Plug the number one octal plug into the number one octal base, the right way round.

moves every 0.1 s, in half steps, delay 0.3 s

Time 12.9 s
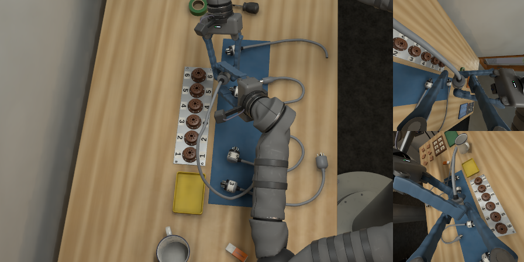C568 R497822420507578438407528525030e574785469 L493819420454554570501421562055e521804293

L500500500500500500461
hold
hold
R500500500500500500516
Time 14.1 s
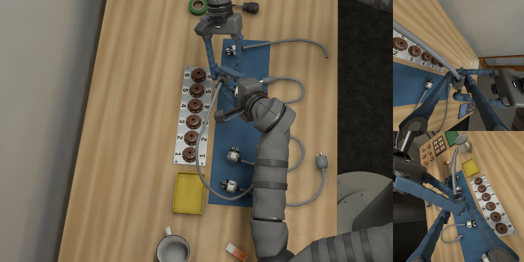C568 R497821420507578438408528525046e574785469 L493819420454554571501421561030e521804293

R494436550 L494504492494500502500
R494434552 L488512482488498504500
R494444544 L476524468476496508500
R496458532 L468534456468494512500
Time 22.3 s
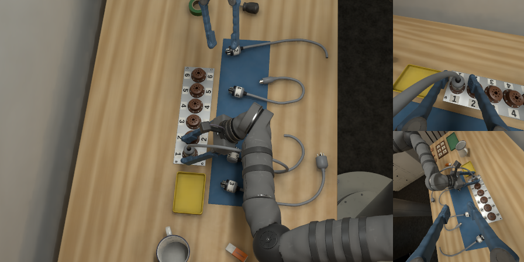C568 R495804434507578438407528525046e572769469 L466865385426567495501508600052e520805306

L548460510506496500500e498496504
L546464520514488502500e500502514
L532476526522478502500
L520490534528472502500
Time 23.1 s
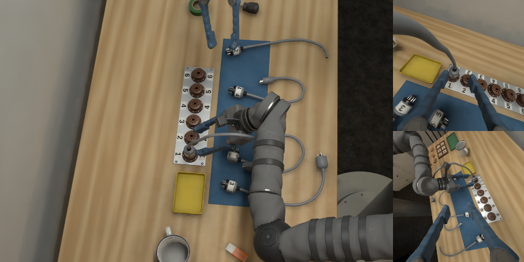C568 R495804434507578438408528525046e572769469 L477857390426567495487493599052e522808311

L508492536532472504500e528546534
L512476536532472502500e538558540
L512452534528476502500e544562544
L512422528520484502500e550560552
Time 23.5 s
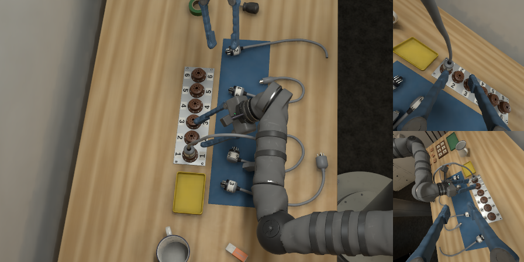C568 R495804434507578438407528525046e572769469 L478856398426567495468471590052e525814317

L512398522510490502500e554554564
L510382516e558546578
L510378512e562536592
L510386510e560524594
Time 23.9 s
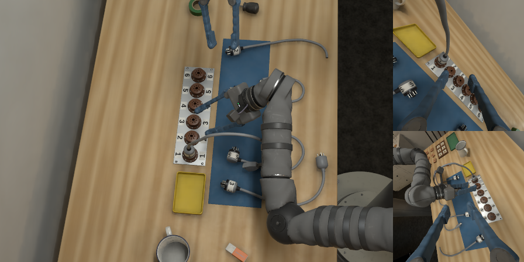C568 R495804434507578438407528525046e572769469 L480847403426568496458459581052e534825326

L510400508e554510590
L508422506e544502574
L504444506e534498556
L502470504
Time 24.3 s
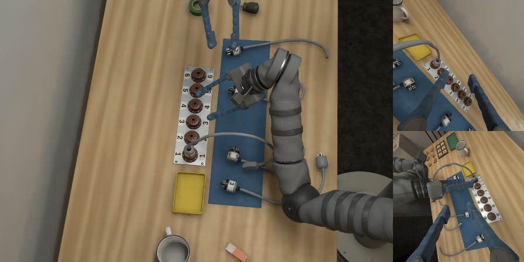C568 R495804434507578438407528525046e572769469 L482826405427568496457458580052e544830342

hold
L500496500
hold
hold
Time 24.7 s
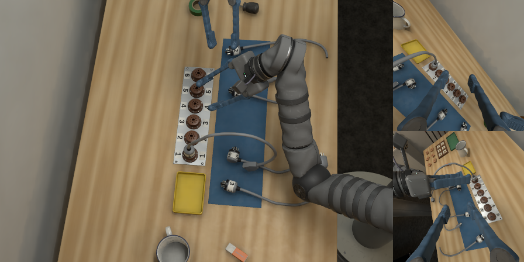C568 R495804434507578438407528525046e572769469 L483817406426568496457459580052e549829350

hold
hold
hold
hold
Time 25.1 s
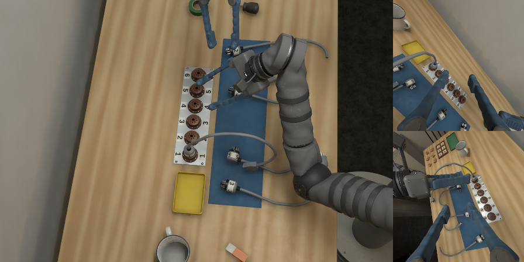C568 R495804434507578438407528525046e572769469 L483817406426567495457459580052e549829350

hold
hold
hold
hold
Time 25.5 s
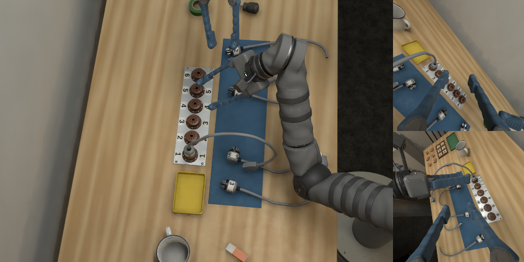C568 R495804434507578438407528525046e572769469 L483817406426567495457459580052e549829350

done
